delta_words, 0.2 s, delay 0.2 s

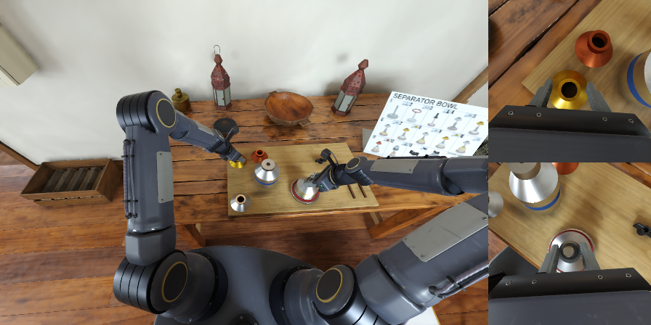R 266 648 386, -36 86 36, 72 0 70, 38. L -29 704 557, 40 85 35, 66 -1 -75, 61. Base. Camera 754, 0 81 59, 100 0 0

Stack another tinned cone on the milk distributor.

R right 0 tipaway 0 open 20 L right 0 close 34 B500500500
